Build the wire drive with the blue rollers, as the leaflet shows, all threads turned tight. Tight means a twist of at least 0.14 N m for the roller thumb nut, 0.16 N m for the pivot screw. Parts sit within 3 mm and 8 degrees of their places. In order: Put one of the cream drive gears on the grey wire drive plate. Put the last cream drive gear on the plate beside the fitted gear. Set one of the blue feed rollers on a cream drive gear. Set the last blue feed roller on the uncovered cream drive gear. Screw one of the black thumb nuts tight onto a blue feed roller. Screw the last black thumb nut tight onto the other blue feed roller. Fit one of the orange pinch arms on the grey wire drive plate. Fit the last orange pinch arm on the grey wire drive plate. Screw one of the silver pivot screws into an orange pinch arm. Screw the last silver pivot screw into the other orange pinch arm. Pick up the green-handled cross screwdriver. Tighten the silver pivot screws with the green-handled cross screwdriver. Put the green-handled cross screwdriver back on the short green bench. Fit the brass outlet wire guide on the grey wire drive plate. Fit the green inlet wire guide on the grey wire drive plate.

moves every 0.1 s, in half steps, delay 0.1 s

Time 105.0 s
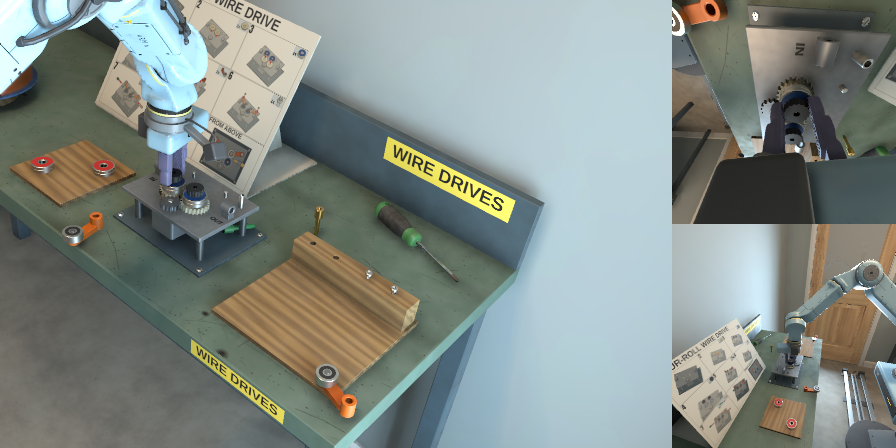C536 R460657480499600499541501591024e444558416

R500500498500504500500
R498500498498526500500
R494500501498554500500
R493500503498584500500
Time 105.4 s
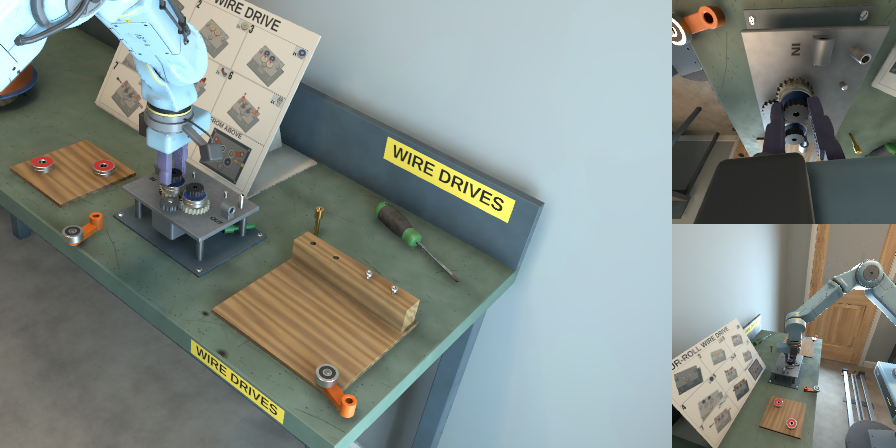C536 R459657480499600500552501586024e444558417

R493500505496604499500
R493502505496616499500
R495502507496620499500
R497502507496622501500
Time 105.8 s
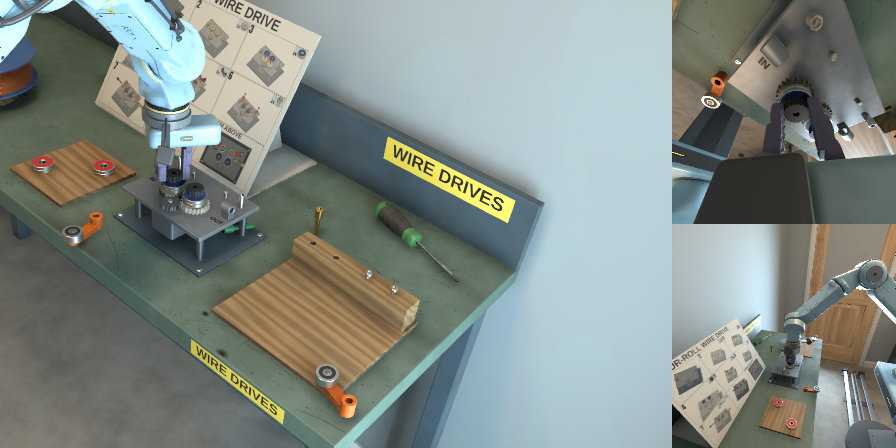C536 R458657482499600500596501526024e437557421

R499502506496622501500
R501502506496622501500
R503502506496624501500
R505502503496622501500
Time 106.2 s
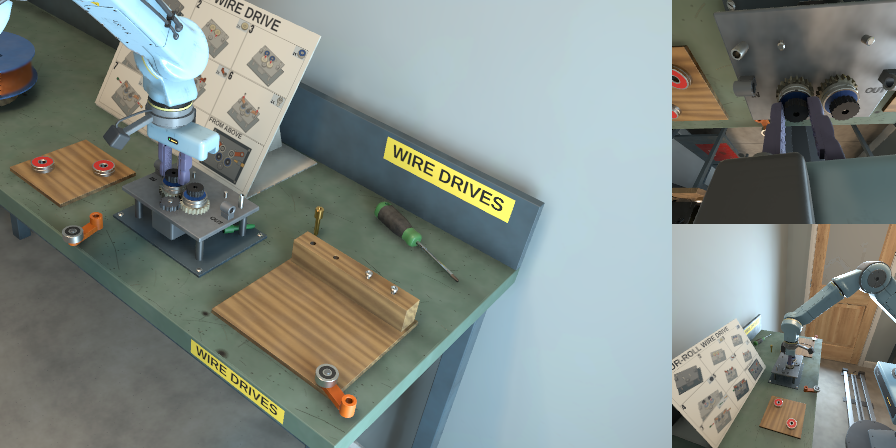C536 R459657485499600500581501441024e430558426

R506504501494622501500
R506504499494622501500
R507504497496622499500
R507504495496624499500
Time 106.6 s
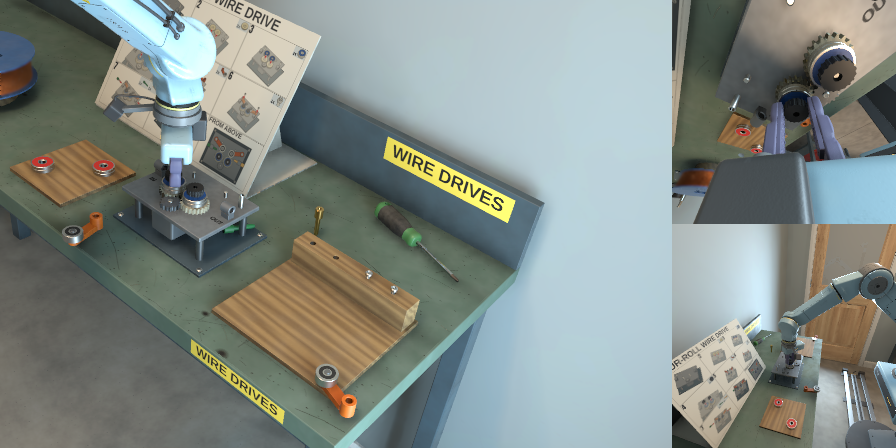C536 R462657485499600500506500400024e423560431

R507504493496624501500
R504504491496622501500
R504504489496622499500
R502504489496622499500
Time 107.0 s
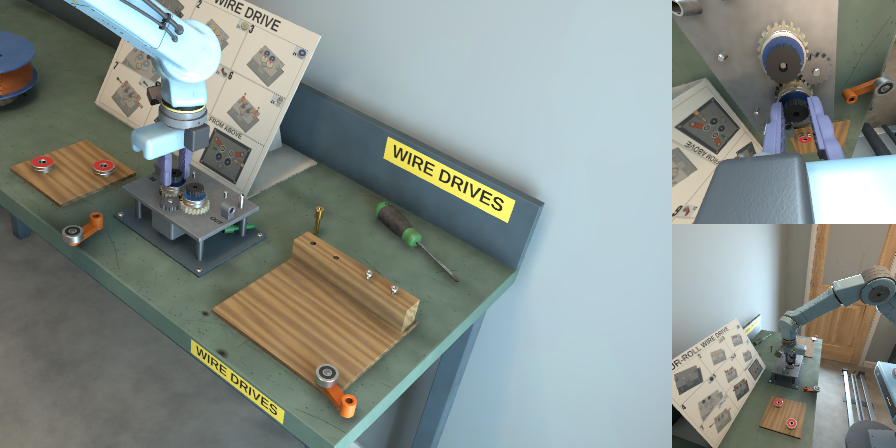C536 R464657484499600500426499433024e416562436

R500504488496622501500
R498504488498622500500
R495504487498622498500
R494504489496622499500
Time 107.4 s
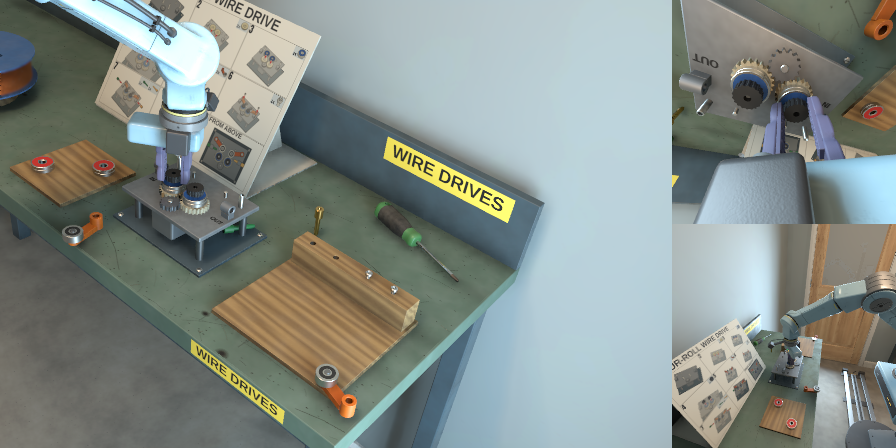C536 R464657481499600500401499516024e408566441

R492504489496622499500
R492504491498608498500
R493504493497586496500
R497504494498556498500
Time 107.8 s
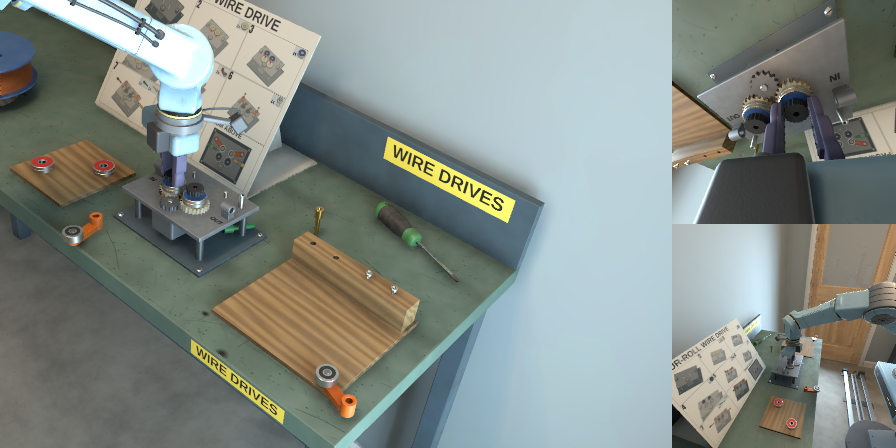C536 R462657480498600500444499583024e399571446

R499504496498524498500
hold
hold
R500500500500500500500
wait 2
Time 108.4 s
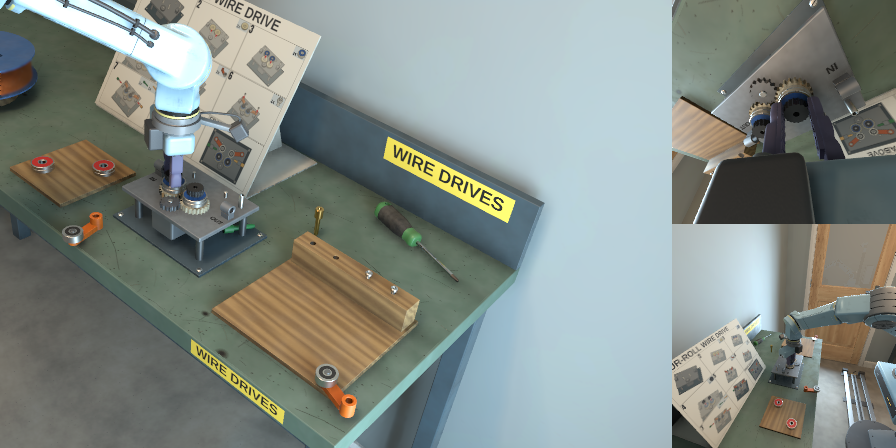C536 R462657480498600500459499591024e396573447

hold
R500500500500500500510
R500500500500500500508
hold
hold
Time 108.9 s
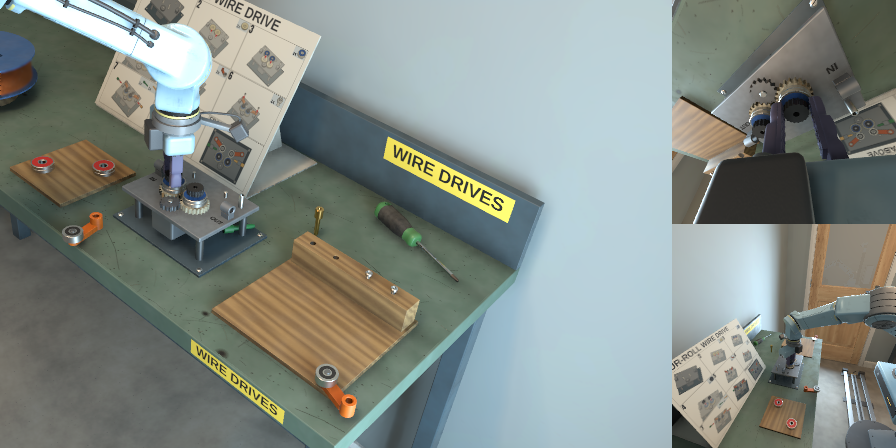C536 R462657480498600500459499591030e396573447

R502500500500496500500
R506502497500472500500
R509502496500444500500
R511502502500416500500
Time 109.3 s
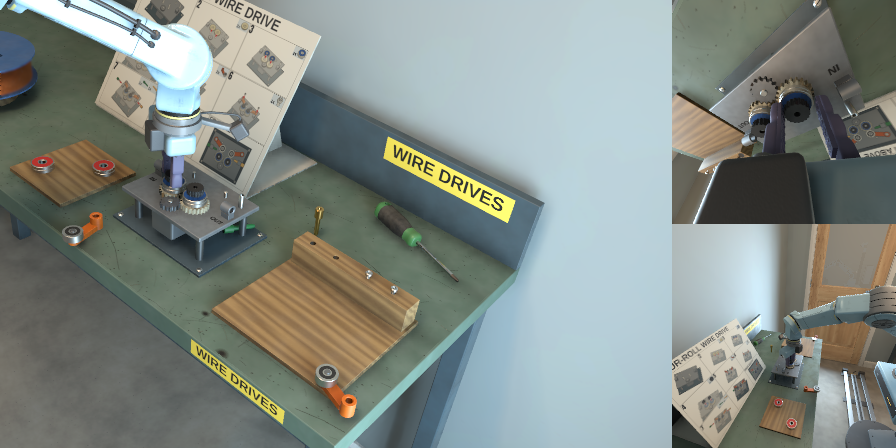C536 R463658479499600500451500587032e397573447

R510500510500394502500
R509500515502386502500
R505500515502386502500
R501500516502384502500
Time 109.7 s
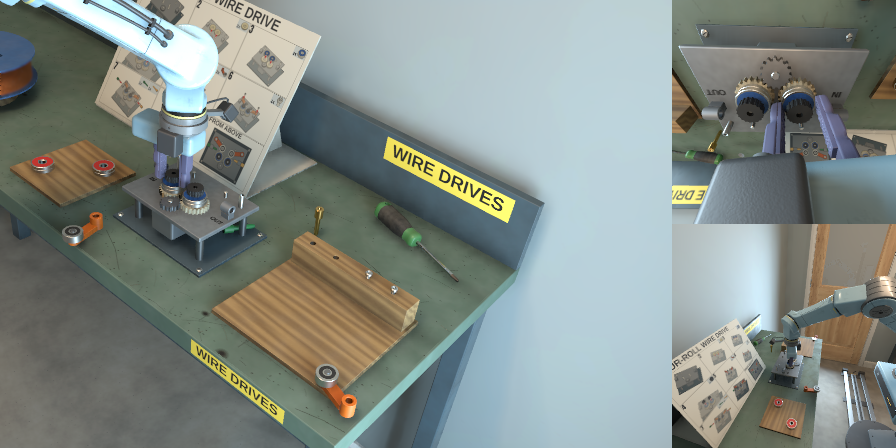C536 R465658481499600499405499532032e405568443

R499500516503386504500
R494498513501384504500
R490500514502386502500
R488500512502384502500
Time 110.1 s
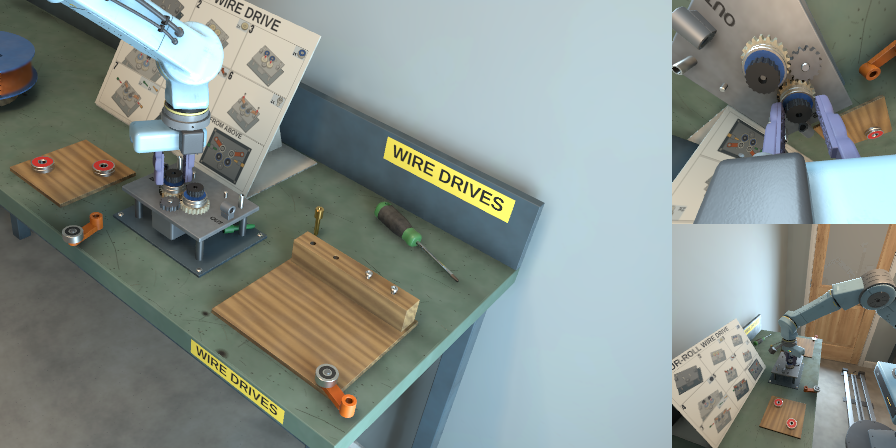C536 R465658484498600499414498449032e414564438

R487500508502386502500
R485500505502386502500
R484500503502386502500
R486498499502386502500
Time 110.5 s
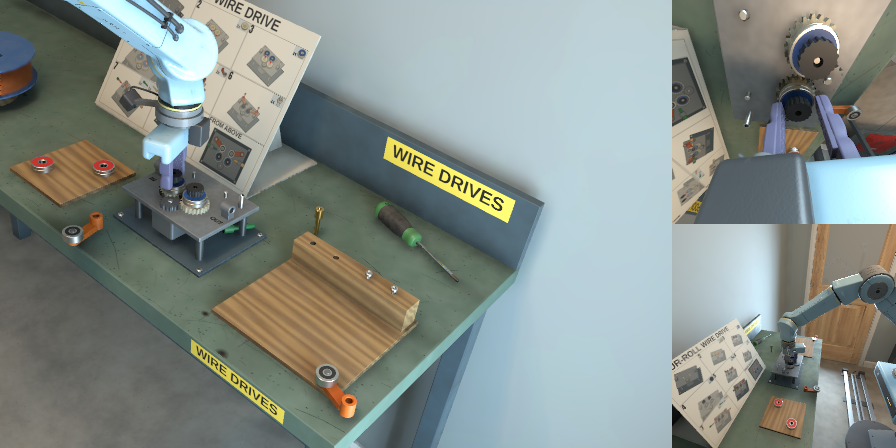C536 R462658486499600499484499401032e420561434

R485500495502386502500
R486500492502386502500
R488498490502384502500
R492498487502384500500
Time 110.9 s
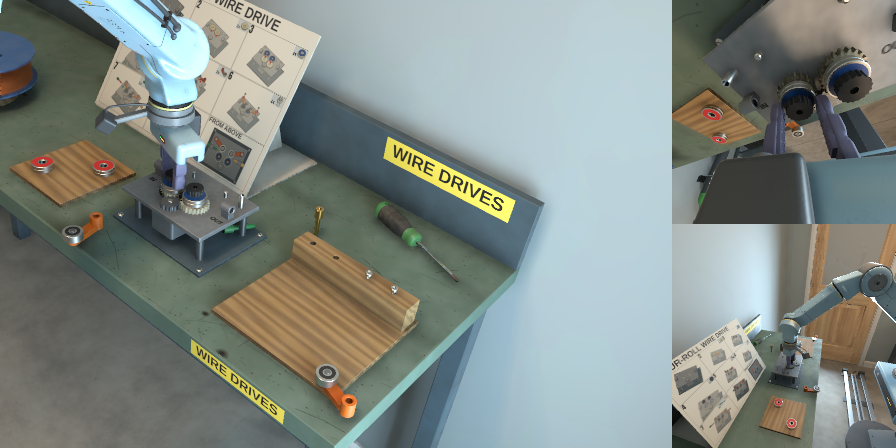C536 R459658485498600499564501423032e426559429

R493500487502386500500
R495500487502386502500
R501500484502386502500
R505500483502386502500
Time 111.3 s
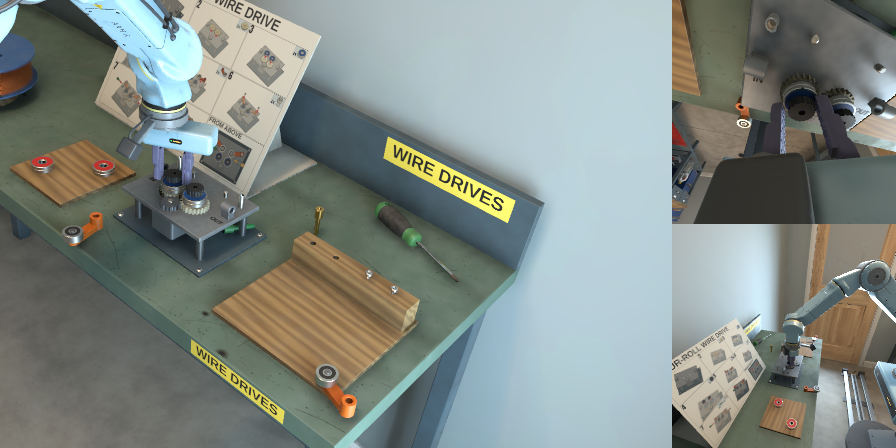C536 R457658482499600499600501499032e433557423

R506498487502388502500
R506500491500404502500
R507500493500426500500
R506500499502460500500
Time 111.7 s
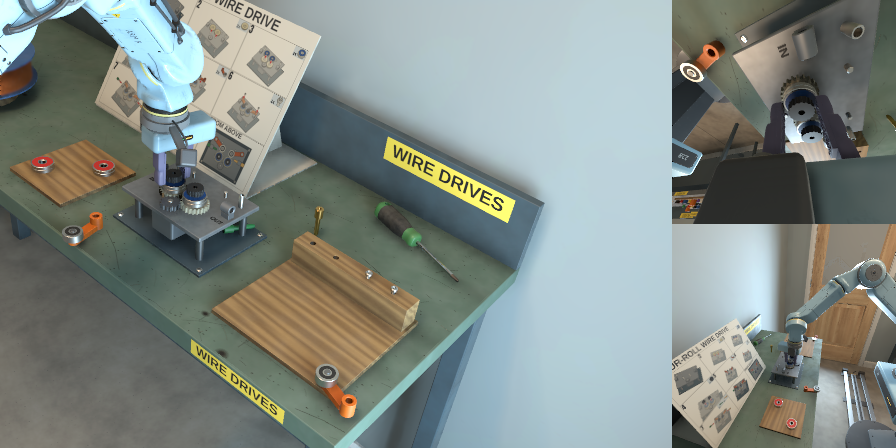C536 R458658479499600499570502572032e441557418

R505500503502486502468
hold
hold
R498500498498502500500
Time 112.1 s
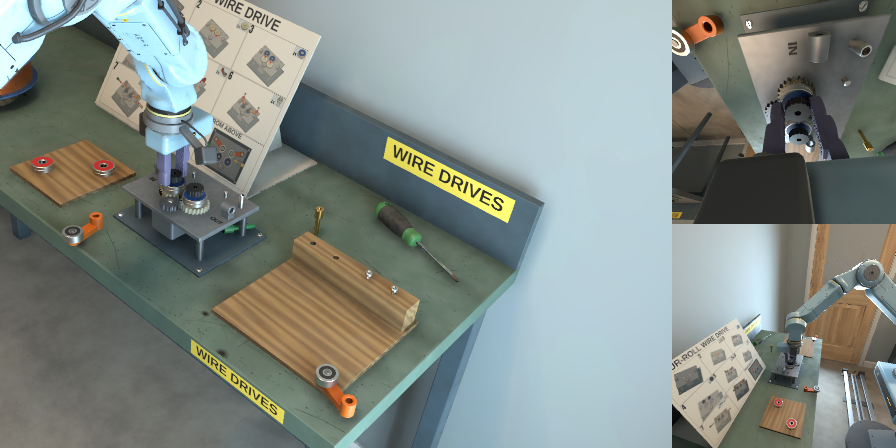C536 R460658480499600500555501584025e443558417

R498500498498506500500
R496500499498530500500
R494500501498560498500
R493502503496590499500
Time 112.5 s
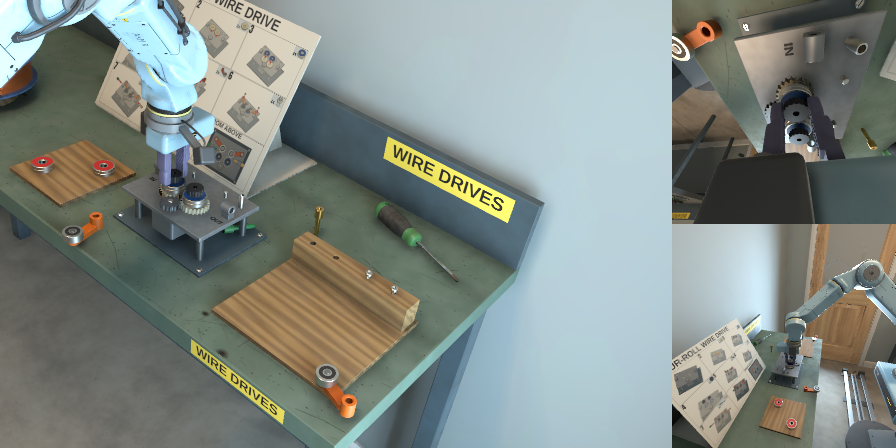C536 R459658480499600500558501581024e442558417

R491502508496610501500
R493502507496620501500
R496502509496616499500
R497502505496588501500
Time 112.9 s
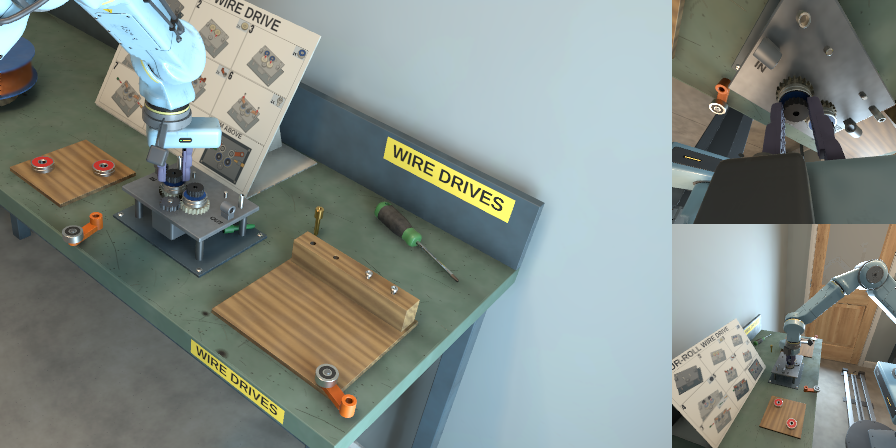C536 R459658482499600500596501526024e435557422

R498502502498560500500
R498502500498546500500
R498502500498542500500
R498502500498542500500
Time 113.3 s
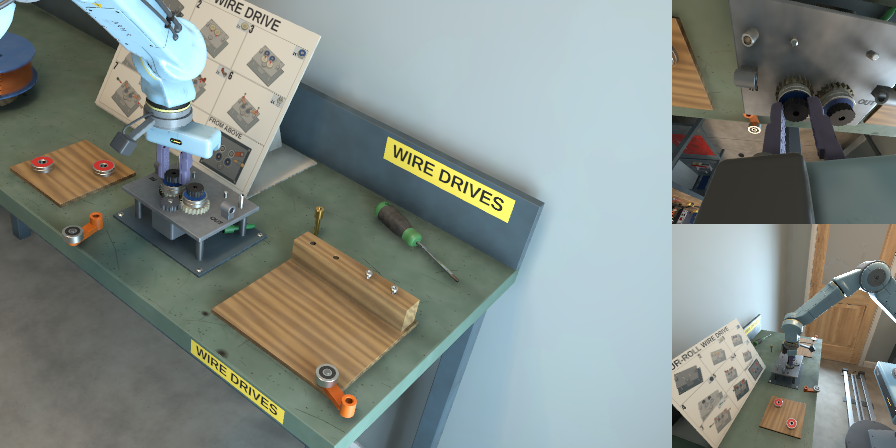C536 R459658484499600500594501466024e431557425

R498502500496542501500
R498502500496542501500
R498502500498542500500
R498502500498542500500
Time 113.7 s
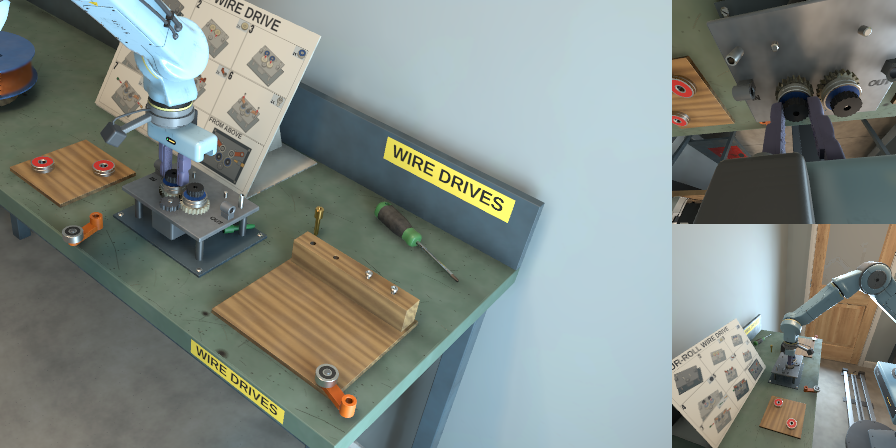C536 R459658484499600499580500440024e428558427

R500502500498542500500
R500502500498542500500
R500502500498548500500
R502504500498574500500
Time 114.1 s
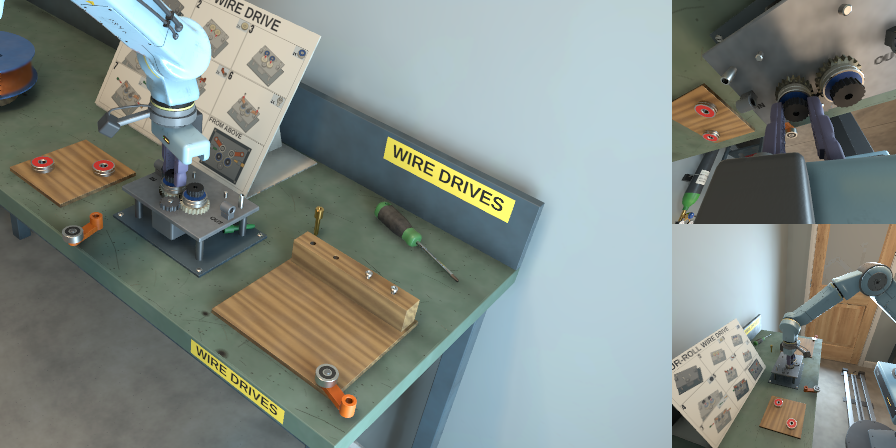C536 R460657485499600500559500419024e426559429

R506504499496604501500
R508504499496618499500
R507504497496614499500
R505504495496582501500
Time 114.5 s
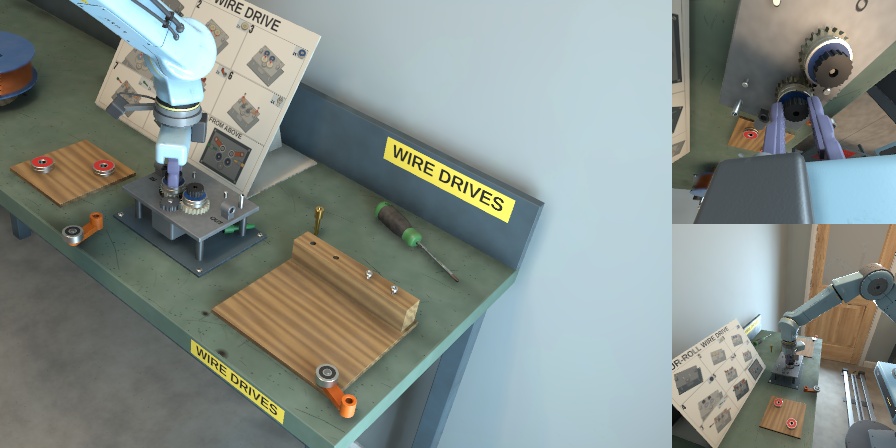C536 R462657485499600500495500400024e421560433

R501504496498546500500
R499504496498530500500
R499504496498526500500
R500504498498524500500
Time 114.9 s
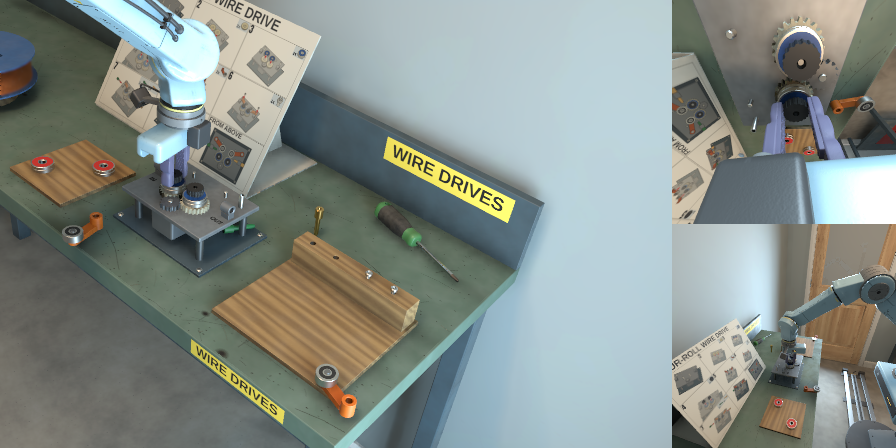C536 R463658485499600500454499411024e418562435

R499504496498526500500
R499504496498536500500
R501504496496546501500
R501504494496552501500
